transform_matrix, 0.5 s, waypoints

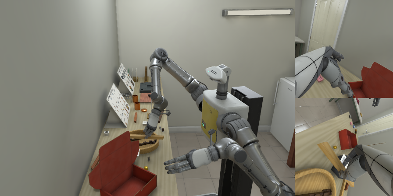R 504 -80 144, 47 -20 -86, 27 96 -7, 6, tips 16 35 134, 17 66 135, 7 48 68, -11 46 60. L 479 434 308, 70 -51 -50, -69 -67 -28, 104, tips 9 10 133, 25 -112 135, 6 -113 135, -11 -113 131. Base. Camera 752 1268 948, -18 -91 -37, -98 20 -2
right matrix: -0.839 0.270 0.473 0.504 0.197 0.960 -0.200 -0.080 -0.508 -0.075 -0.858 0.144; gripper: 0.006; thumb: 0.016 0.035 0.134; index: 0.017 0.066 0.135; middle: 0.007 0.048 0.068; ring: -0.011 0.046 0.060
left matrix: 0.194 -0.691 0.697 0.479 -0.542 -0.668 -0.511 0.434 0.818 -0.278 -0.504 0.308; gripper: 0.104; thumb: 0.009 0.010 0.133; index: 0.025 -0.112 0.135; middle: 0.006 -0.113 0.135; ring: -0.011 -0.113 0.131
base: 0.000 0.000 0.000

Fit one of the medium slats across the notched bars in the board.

right matrix: -0.586 0.767 0.259 0.535 0.624 0.632 -0.459 -0.151 -0.516 -0.107 -0.850 0.135; gripper: 0.000; thumb: 0.017 0.049 0.130; index: 0.019 0.052 0.131
left matrix: 0.193 -0.691 0.697 0.479 -0.542 -0.667 -0.511 0.434 0.818 -0.279 -0.504 0.308
